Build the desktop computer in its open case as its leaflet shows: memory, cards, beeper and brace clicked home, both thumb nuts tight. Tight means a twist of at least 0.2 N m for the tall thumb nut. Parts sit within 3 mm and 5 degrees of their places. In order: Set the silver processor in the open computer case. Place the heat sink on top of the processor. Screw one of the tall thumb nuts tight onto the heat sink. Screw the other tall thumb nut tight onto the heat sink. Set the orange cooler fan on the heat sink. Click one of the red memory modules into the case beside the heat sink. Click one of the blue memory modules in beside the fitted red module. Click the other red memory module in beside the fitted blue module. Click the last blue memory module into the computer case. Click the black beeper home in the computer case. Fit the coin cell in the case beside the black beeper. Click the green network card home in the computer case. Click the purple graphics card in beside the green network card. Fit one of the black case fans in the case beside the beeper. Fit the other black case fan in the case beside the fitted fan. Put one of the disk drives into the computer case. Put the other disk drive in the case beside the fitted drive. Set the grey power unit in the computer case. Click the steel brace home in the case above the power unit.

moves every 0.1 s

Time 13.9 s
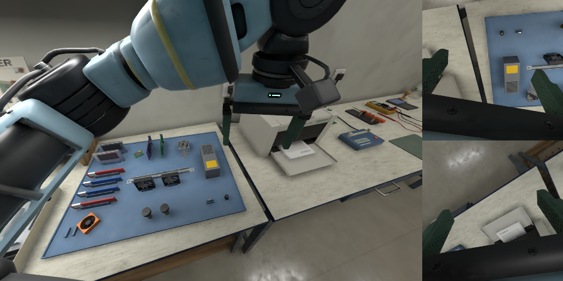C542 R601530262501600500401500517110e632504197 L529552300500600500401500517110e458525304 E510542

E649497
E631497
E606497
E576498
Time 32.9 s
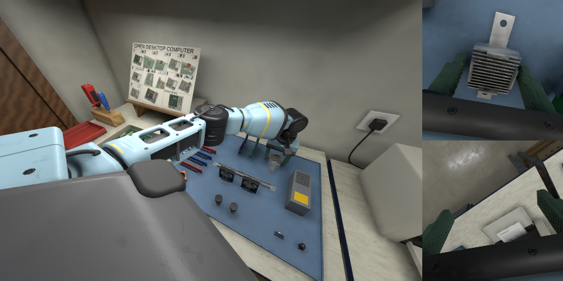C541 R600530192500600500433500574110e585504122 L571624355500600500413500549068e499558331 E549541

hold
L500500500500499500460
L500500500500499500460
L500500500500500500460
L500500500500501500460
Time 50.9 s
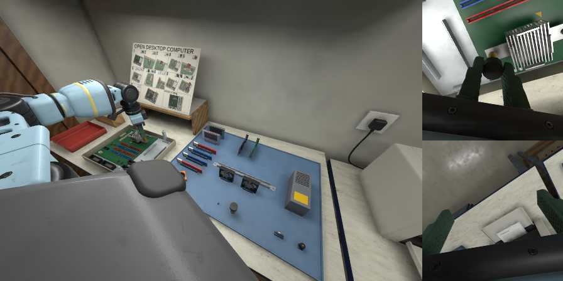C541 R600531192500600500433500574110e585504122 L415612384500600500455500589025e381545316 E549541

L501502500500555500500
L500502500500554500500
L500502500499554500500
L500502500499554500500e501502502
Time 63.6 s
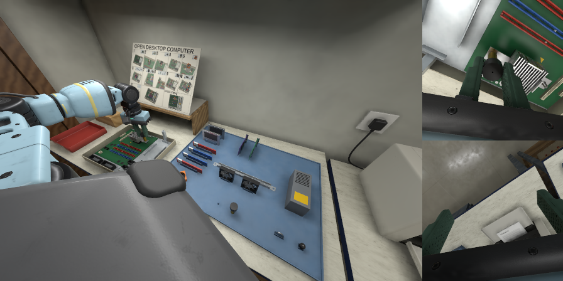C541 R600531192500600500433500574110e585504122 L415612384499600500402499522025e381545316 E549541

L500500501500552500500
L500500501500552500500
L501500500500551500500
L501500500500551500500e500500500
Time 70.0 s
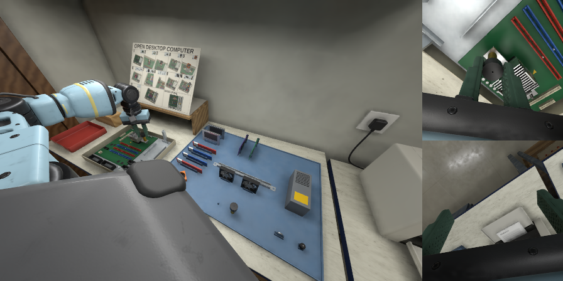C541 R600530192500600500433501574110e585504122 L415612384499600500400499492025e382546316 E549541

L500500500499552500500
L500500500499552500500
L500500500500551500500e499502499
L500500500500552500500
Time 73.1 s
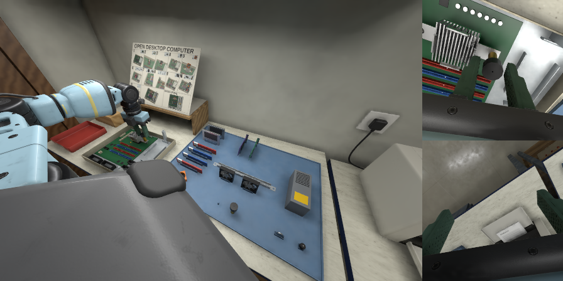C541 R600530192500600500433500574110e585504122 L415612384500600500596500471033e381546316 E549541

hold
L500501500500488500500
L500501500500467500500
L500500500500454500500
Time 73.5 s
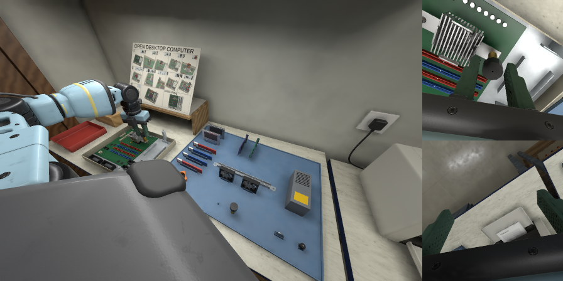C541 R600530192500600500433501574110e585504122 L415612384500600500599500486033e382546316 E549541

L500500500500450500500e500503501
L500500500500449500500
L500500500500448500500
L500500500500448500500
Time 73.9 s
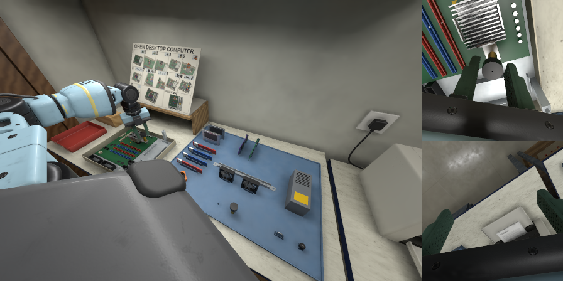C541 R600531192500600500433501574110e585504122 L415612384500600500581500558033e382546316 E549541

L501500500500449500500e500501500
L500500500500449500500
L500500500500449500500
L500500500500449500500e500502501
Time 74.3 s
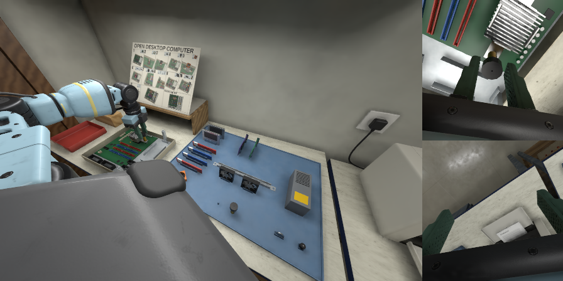C541 R600530192500600500433500574110e585504122 L415612384500600500507500600033e381545316 E549541

L500500500500449500500
L500500500500448500500
L500500499500449500500
L500500500500448500500e500500500
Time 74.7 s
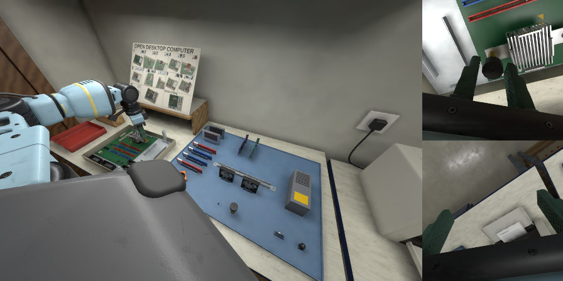C541 R600530192500600500433501574110e585504122 L415612384500600500442500581033e381545316 E549541

L500500500500448500500
L500500500500448500500
L500500500500449500500e500503501
L500500500500449500500
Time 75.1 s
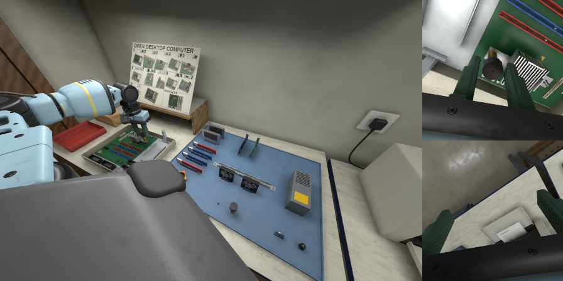C541 R600530192500600500433501574110e585504122 L415612384500600500400500506033e381546316 E549541

L500500500500449500500
L500500500500448500500
L500500500500448500500e500500500
L500500500500449500500
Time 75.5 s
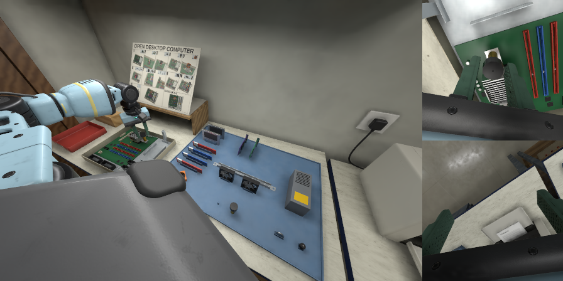C541 R600530192500600500433500574110e585504122 L415612384500600500425500434033e381545316 E549541

L500500500500448500500
L500500500500460500500e499502499
L500500500500482500500
L500500500
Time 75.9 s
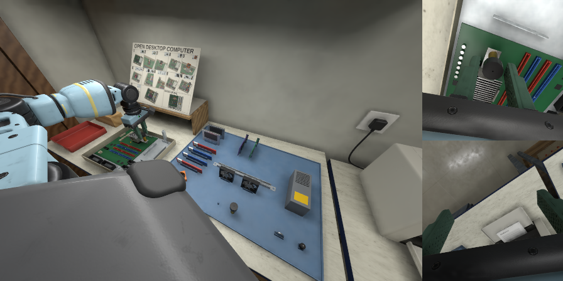C541 R600530192500600500433501574110e585504122 L415612384500600500471500404033e381546316 E549541

hold
L500500500500500500467
hold
hold
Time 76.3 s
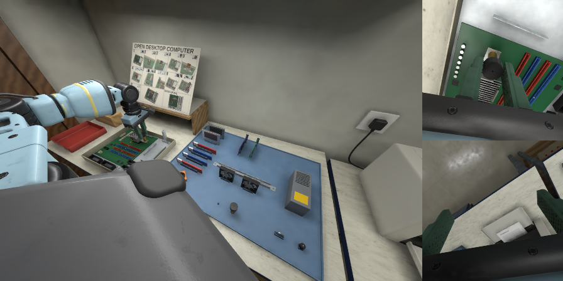C541 R600530192500600500433500574110e585504122 L415612384500600500471500404025e381546316 E549541

hold
L500500500500504500500
L500500500500522500500
L500500500500541500500
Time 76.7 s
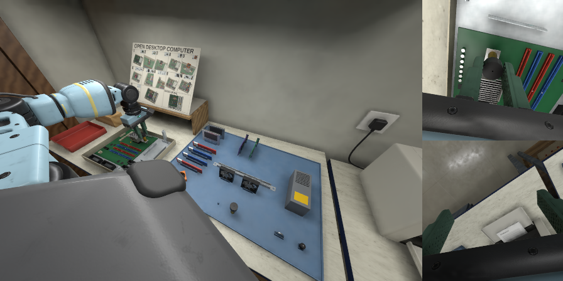C541 R600530192500600500433500574110e585504122 L415612384500600500450500413025e381546316 E549541

L500500500500550500500
L500500500500551500500e499502499
L500500500500551500500
L500500500500551500500
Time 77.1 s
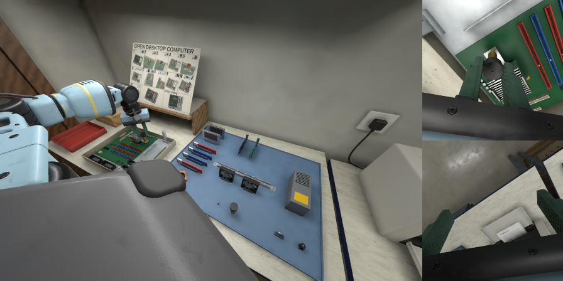C541 R600530192500600500433501574110e585504122 L415612384500600500407500464025e381546316 E549541

L500500500500552500500
L500500500500552500500e499502499
L500500500500551500500
L500500500500551500500
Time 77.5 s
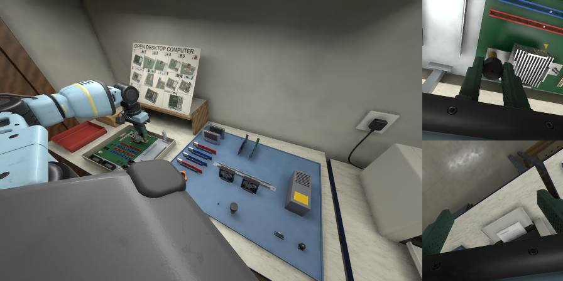C541 R600531192500600500433500574110e585504122 L415612384500600500409500540025e381546315 E549541

L500500500500552500500e501501502
L500500500499551500500
L500500500499551500500
L500500500500551500500e499501499
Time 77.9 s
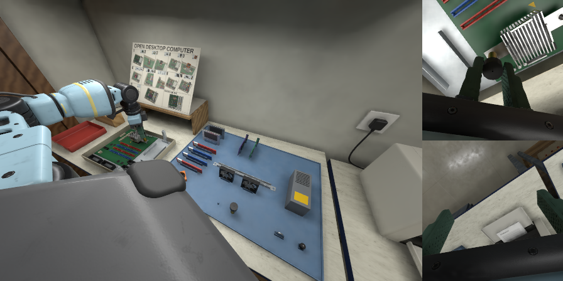C541 R600530192500600500433500574110e585504122 L414612384500600500464500593025e381545316 E549541

L500500500500551500500
L500500500499551500500
L500500500499552500500
L500500500500552500500e499502499
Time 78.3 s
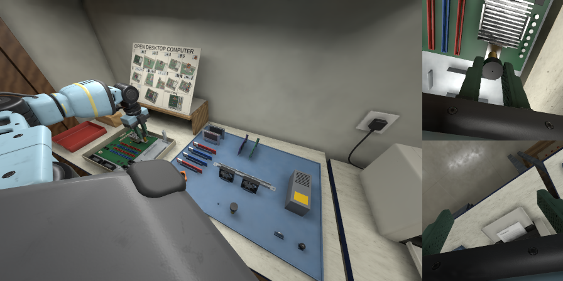C541 R600531192500600500433500574110e585504122 L415612384500600500540500591025e382545316 E549541

L500500500500552500500
L500500500499552500500
L500500500499551500500e500502500
L500500500500551500500
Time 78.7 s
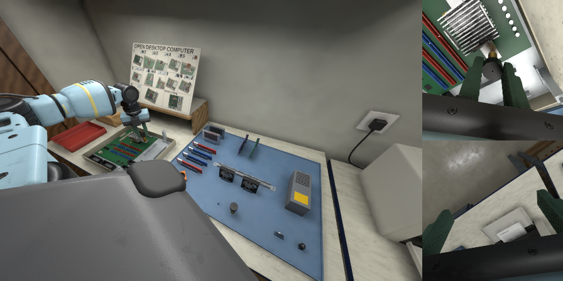C541 R600530192500600500433500574110e585504122 L415612384500600500596500527025e382546316 E549541

L500500500500551500500
L500500500500548500500
L500499500500530500500
L500499500500510500500
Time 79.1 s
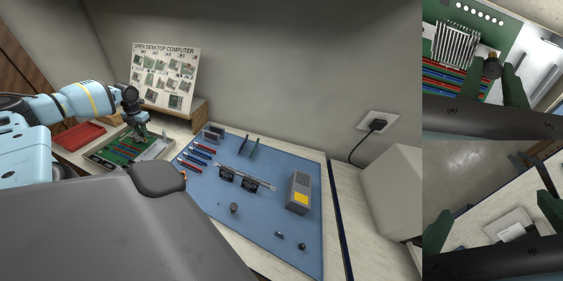C541 R600530192500600500433501574110e585504122 L415612384499600500596500472025e382545316 E549541

hold
hold
L500499500500500500514
L500499500500500500508
hold
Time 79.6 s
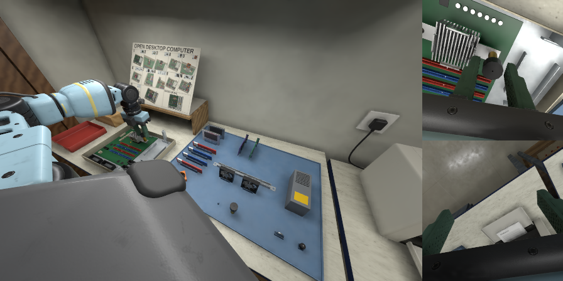C541 R600530192500600500433500574110e585504122 L415612384499600500596500471035e381545316 E549541

hold
L500501500500496500500
L500501500500478500500e500504501
L500500500500459500500
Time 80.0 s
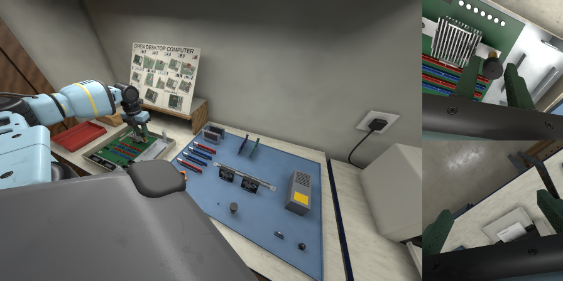C541 R600530192500600500433500574110e585504122 L415612384499600500598501478033e381546316 E549541

L500500500500450500500
L500500500500448500500
L500500500500449500500e500500500
L500500500500449500500
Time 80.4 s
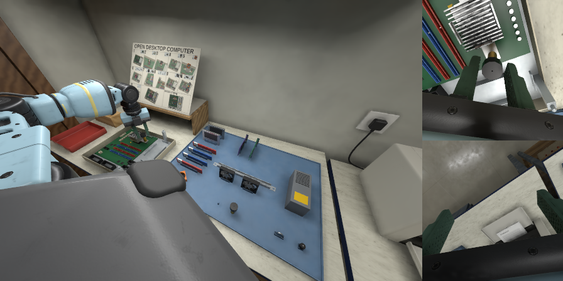C541 R600530192500600500433500574110e585504122 L415612384500600500581500559033e382546316 E549541

L500500500500449500500
L500500500500449500500e499502499
L500500500500449500500
L500500500500448500500
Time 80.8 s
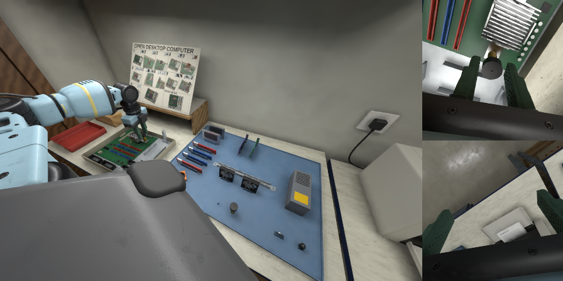C541 R600530192500600500433501574110e585504122 L415612384500600500517500599033e381546316 E549541

L500500499500448501500
L500500500500449501500e500501500
L500500500501448500500
L500500500501449500500
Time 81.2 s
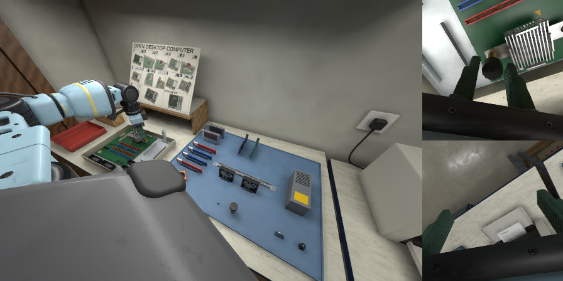C541 R600530192500600500433500574110e585504122 L414612384499600500441499581033e381545315 E549541

L500500500500449500500e499502499
L500500500500449500500
L500500501500449500500
L500500500500449500500
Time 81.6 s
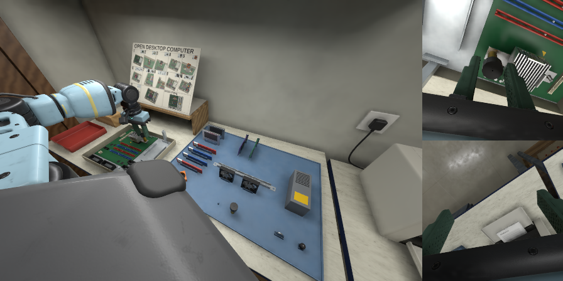C541 R600530192500600500433500574110e585504122 L415612384499600500401499516033e382546316 E549541

L500500500500449500500e500501500
L500500500501448500500
L500500500501448500500
L500500500500449500500e500503501
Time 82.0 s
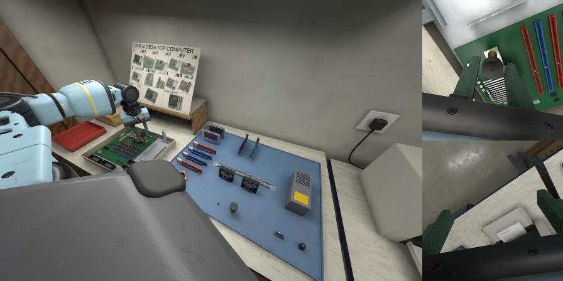C541 R600530192500600500433500574110e585504122 L414612384499600500419499442033e381545316 E549541

L500500500500449500500
L501500500500452500500
L500500500500471500500
L500500500501490500500
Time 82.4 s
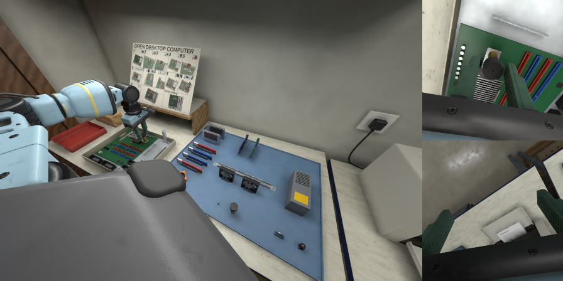C541 R600530192500600500433501574110e585504122 L415612384499600499468499405033e382546316 E549541

hold
L500500500500500500500
L500500500
L500500500500500500467
hold
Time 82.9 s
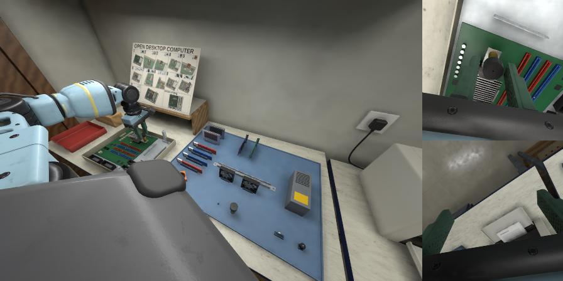C541 R600530192500600500433500574110e585504122 L415612384499600500471500404033e382546316 E549541

hold
hold
L500500500500511500500
L500500500500530500500
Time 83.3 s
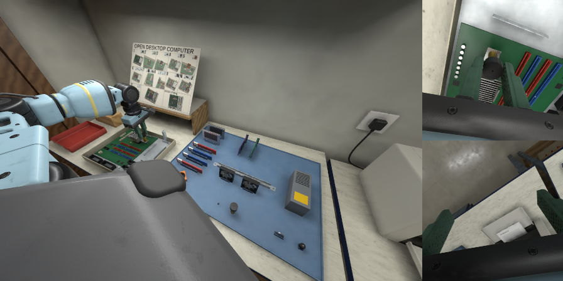C541 R600530192500600500433500574110e585504122 L415612384499600500465500406025e382546316 E549541

L500500500499543500500e500502500
L500500500499547500500
L500500500499548500500
L500500500500547500500
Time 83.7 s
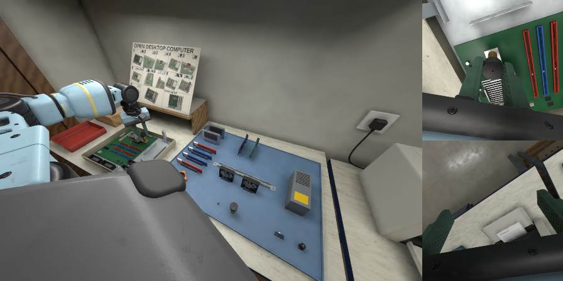C541 R600530192500600500433500574110e585504122 L415612384499600500413499450025e381545316 E549541

L500500500500548500500e500502501
L500500500499548500500
L500500500499548500500
L500500500500547500500
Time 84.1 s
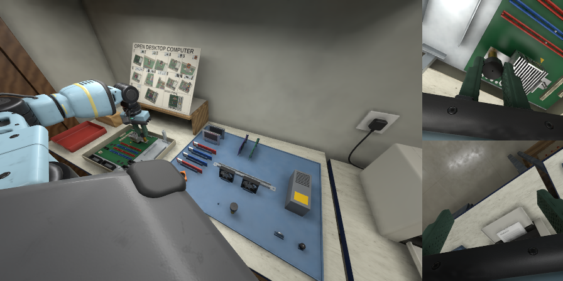C541 R600530192500600500433501574110e585504122 L415612384500600500401500511025e381546316 E549541

L500500500500548500500e499502499
L500500500500548500500
L500500500500547500500
L500500500500548500500
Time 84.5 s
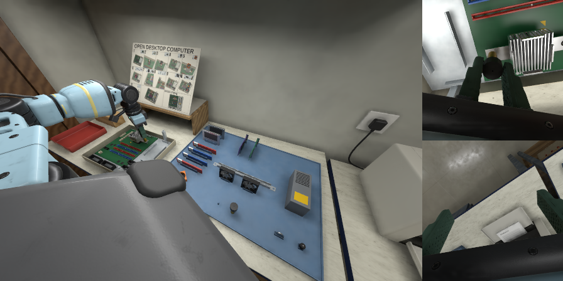C541 R600531192500600500433500574110e585504122 L415613384500600500441499580025e381546315 E549541

L500500500500548500500e500501500
L500500500500548500500
L500500500499537500500
L500500500500518500500
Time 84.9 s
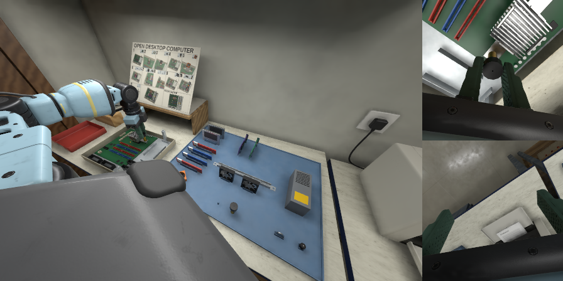C541 R600530192500600500433501574110e585504122 L415612384500600500502500600025e381545315 E549541

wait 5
L500501500
hold
hold
L500501500500522500500
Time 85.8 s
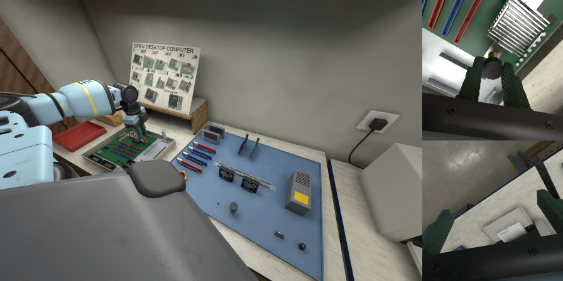C541 R600530192500600500433500574110e585504122 L414612384500600500507500600025e381545316 E549541

L500501500500542500500e500503501
L500501500500530500500
L500501500500511500500
hold
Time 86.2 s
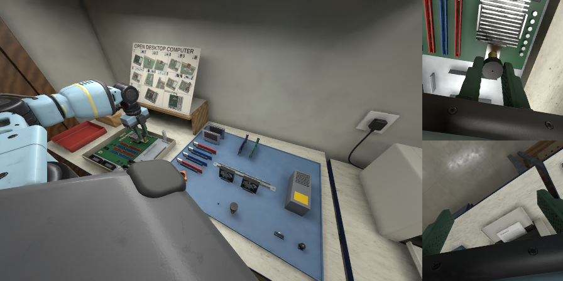C541 R600530192500600500433500574110e585504122 L415612384500600500546500589025e381546316 E549541

hold
L500501500500522500500
L500501500500541500500
L500501500500531500500
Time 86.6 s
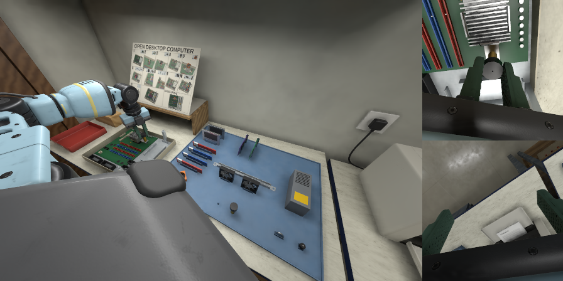C541 R600530192500600500433500574110e585504122 L415613384500600500574500567023e381546316 E549541

hold
hold
hold
L500500500500516500500
